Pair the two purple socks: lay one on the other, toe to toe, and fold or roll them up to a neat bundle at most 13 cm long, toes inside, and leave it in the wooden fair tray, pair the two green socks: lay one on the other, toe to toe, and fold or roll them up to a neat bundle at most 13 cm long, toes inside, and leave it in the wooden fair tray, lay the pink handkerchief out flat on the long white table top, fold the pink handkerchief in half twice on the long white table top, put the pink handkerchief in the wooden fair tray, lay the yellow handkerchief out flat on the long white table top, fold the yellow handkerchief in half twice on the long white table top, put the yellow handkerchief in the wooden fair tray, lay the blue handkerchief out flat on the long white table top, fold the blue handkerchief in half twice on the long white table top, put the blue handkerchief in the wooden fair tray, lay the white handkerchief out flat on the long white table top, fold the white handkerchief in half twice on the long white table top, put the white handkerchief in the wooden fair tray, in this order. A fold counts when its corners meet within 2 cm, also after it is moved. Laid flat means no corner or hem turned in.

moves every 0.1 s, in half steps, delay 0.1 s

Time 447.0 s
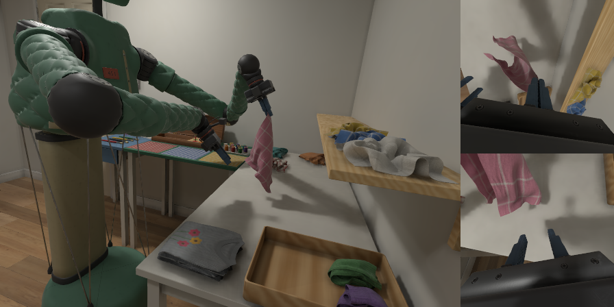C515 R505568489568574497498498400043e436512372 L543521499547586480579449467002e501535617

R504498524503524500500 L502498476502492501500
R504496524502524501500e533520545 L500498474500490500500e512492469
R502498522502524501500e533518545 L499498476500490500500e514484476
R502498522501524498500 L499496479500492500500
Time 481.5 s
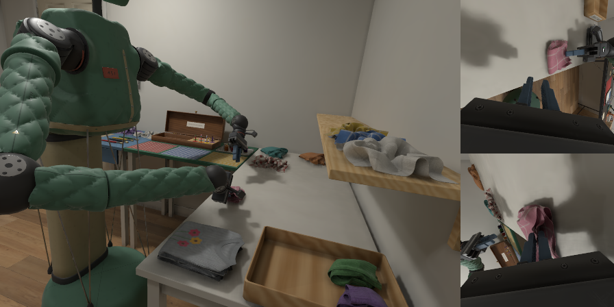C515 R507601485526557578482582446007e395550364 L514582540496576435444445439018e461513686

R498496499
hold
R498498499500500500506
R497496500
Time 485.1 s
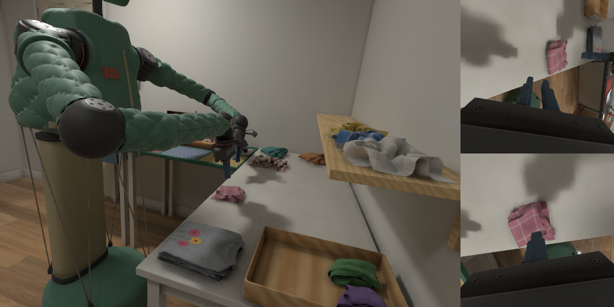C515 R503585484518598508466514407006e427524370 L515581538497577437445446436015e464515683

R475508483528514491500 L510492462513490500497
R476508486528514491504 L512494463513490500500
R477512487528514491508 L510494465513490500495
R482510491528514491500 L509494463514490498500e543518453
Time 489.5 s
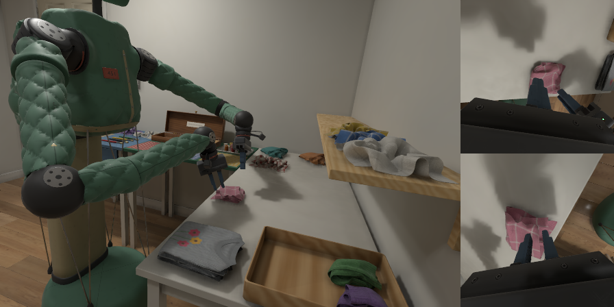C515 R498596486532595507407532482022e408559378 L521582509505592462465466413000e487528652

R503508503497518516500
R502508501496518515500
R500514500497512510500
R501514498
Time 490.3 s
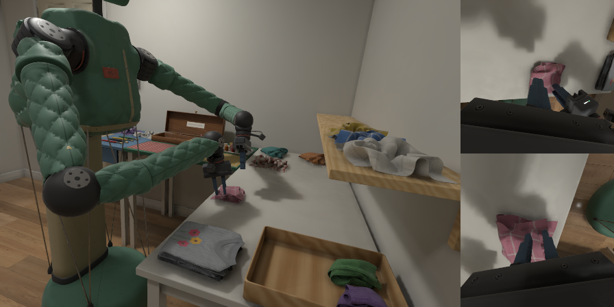C515 R499603486521598501402521494022e413561385 L521582509505592462465466413000e487528652

hold
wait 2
R498498499500500500497
R497496497500500500496
R497496497500500500508
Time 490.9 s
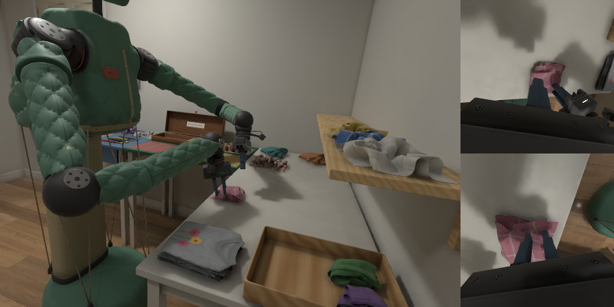C515 R499603486521598501402521494018e412562385 L521582509505592462465466413000e487528652

hold
R498498499
hold
hold
hold
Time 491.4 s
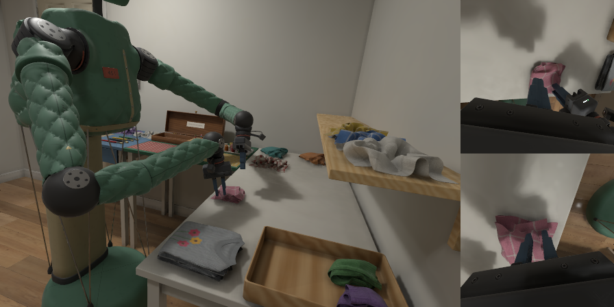C515 R499603486521598501402521494020e412562385 L521582509505592462465466413000e487528652

R498498499501500498494
R498498499501500498489
hold
R498498499500500500489
hold
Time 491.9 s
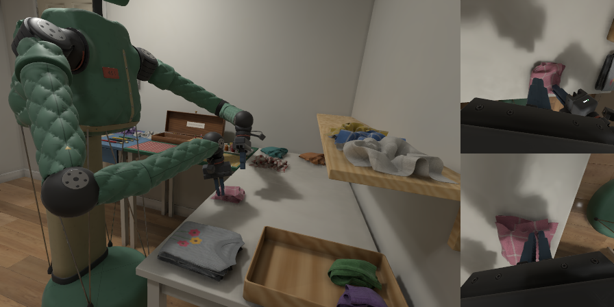C515 R499604486521598501402521494002e412562385 L521582509505592462465466413000e487528652

hold
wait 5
R496484499501502496500
R497472497501504493500
R494472495502504491500
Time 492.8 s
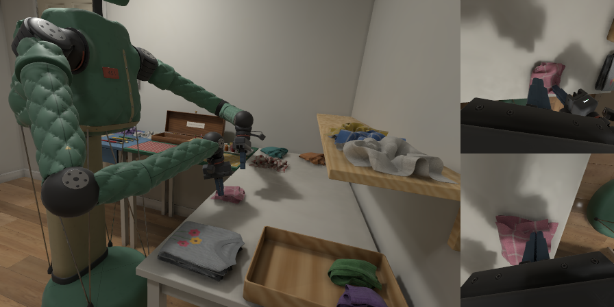C515 R499602486523597501403523495002e412561384 L521582509505592462465466413000e487528652

R491480492500506490500
R485490490501510486500
R483496486499516482500
R481502482498518480500
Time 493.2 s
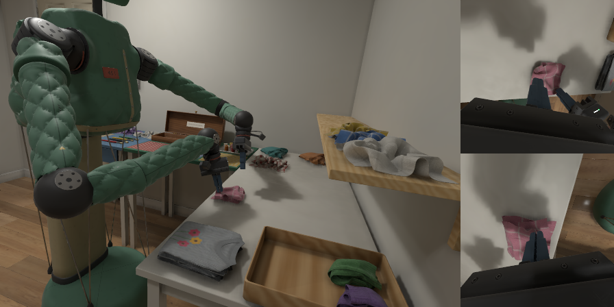C515 R498599485529596501404529500002e409562383 L521582509505592462465466413000e487528652

R481504485499518482500
R486506492500514484500e478510495
R491510495499508489500e488508498
R495514496499506489500e490508500
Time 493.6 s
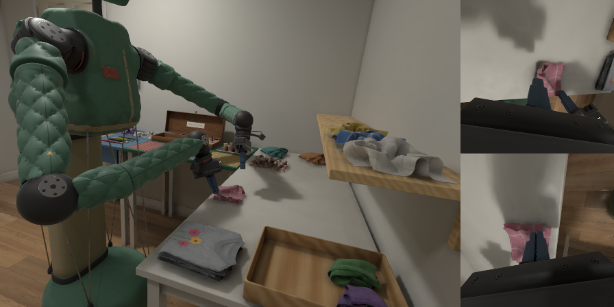C515 R494600482542591495410542511002e401565381 L521582509505592462465466413000e487528652

R497516497499504489500
R498508499
hold
hold
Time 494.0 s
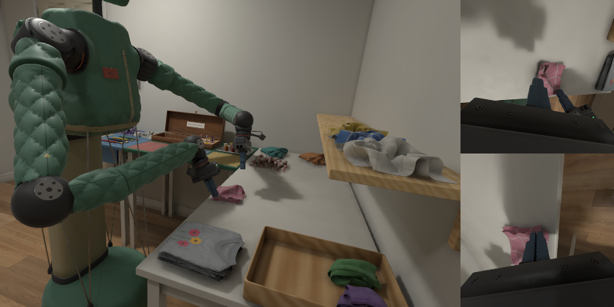C515 R494603481547588494413547513002e399566381 L521582509505592462465466413000e487528652

L487518469502500504500
L475536441504500511500
L473542435504502514500e526534426
L481534451504502514500
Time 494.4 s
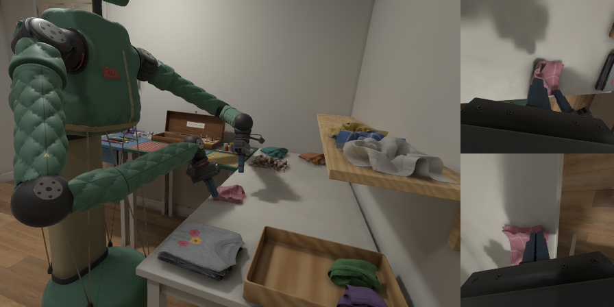C515 R494603481547588494413547513002e399566381 L518587501500593464466466412000e491533642

L485528470505500509500
L488526483506500505500
L493520489506500502500
L495518493506500502500
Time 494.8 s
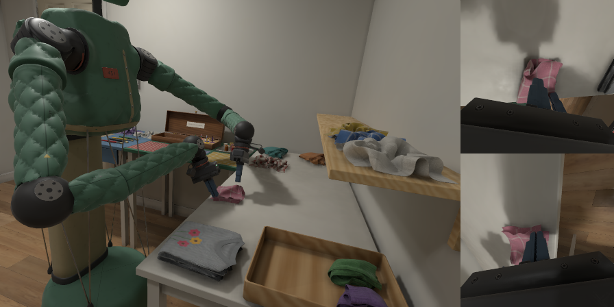C515 R494603481547588494413547513002e399566381 L515593495494594468468467411000e492536636

L498518499506498502500
L500518503506500502500
L501516506504500501500
L501514508503500503500
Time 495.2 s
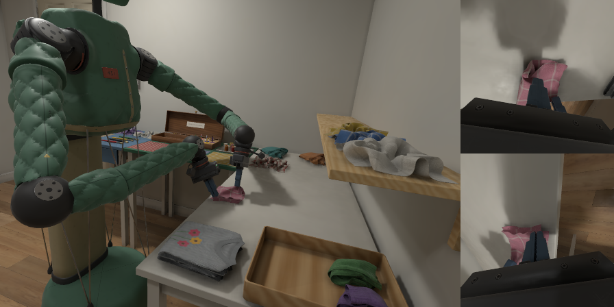C515 R494603481547588494413547513002e399566381 L516597495493595471469470410000e493537634

L501514511503500503500
L501512511504500501500
L501510508
L501508508
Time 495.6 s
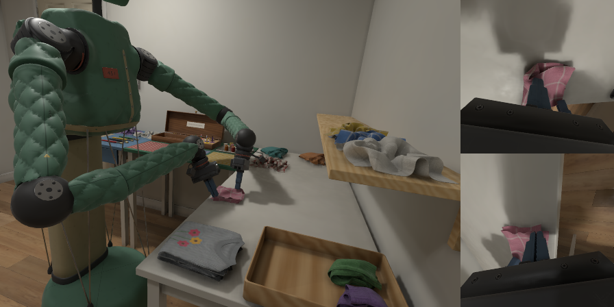C515 R494603481547588494413547513002e399566381 L516601497491596474469472409000e492538634

L499508507503500500500
L499508507
L499508504
L501506506501500498500
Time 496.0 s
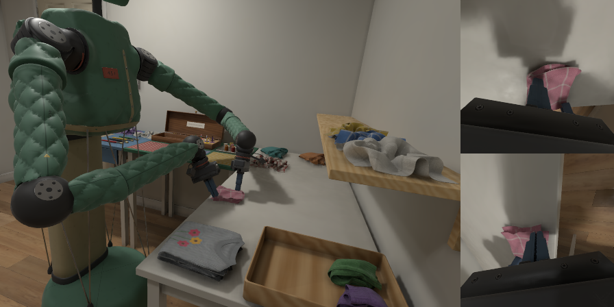C515 R494603481547588494413547513002e399566381 L517603499491596475469473409000e492538635

hold
hold
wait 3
L497498497
hold
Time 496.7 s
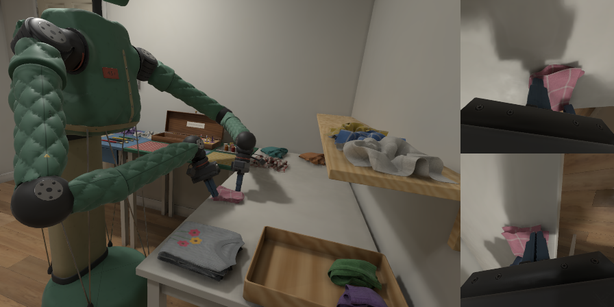C515 R494603481547588494413547513002e399566381 L517604499492597475469474409000e492538635

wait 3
L498500499
L498502499
L498502499
L498502499
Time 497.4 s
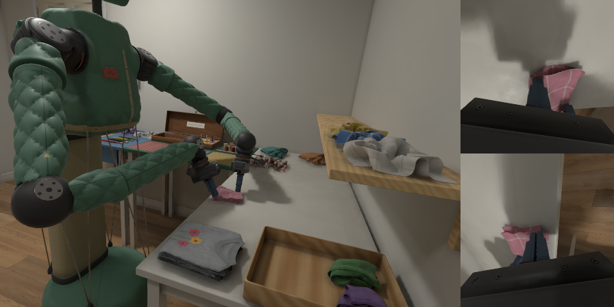C515 R494603481547588494413547513002e399566381 L517605499492597475469474409000e492539635

hold
hold
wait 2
L497500497
hold
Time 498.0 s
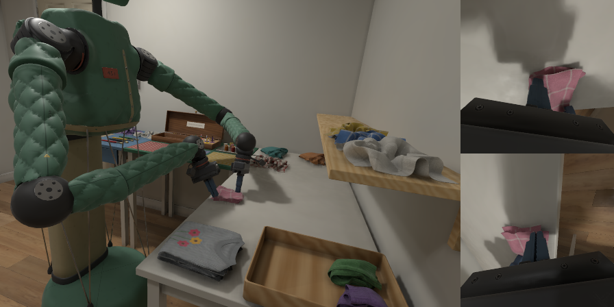C515 R494603481547588494413547513002e399566381 L517605499492597475469474409000e492539635

hold
L497500500
L497502500
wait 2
L498494499
L498492499
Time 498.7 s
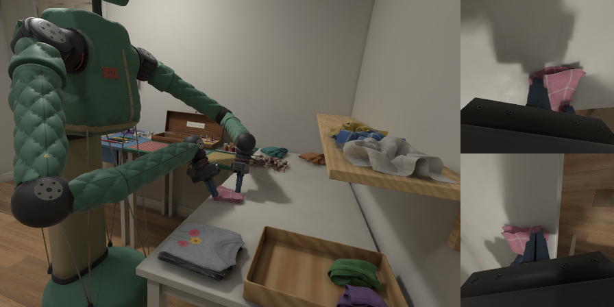C515 R494603481547588494413547513002e399566381 L517605499492597475469474409000e492539635

L497486497
L497476500
L495464509498500493500
L493452518493500487500
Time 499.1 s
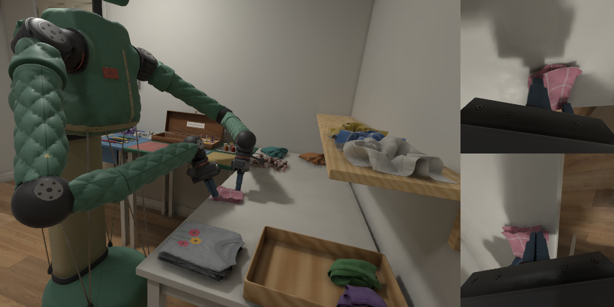C515 R494603481547588494413547513002e399566381 L517602499492597475469474409000e492538635

L488438531491500482500
L486434540493498484500
L489456527
R498498499500502500500 L495482509498500496500
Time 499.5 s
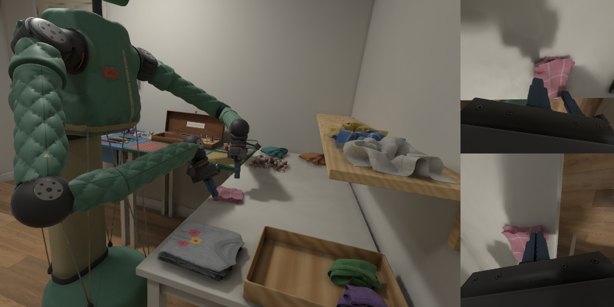C515 R494603482547588494413547513002e399566381 L515590507504595470466473410000e489532646

hold
hold
R498486499
R497474497500500500500
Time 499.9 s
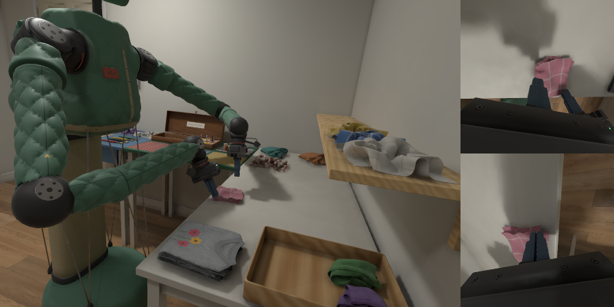C515 R494603481546588493413547513002e400566381 L515590506504595470466473410000e488532647

R498474496500500503500
R499480492
R499490489
R497496485500498500500
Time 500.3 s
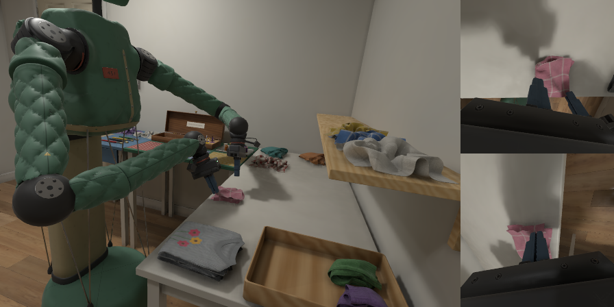C515 R494599480545589493412546513002e401565380 L515590507504595469466473410000e488532647

R495500481500496500500
R494500479500496500500
R494502482500496500500
R494504488
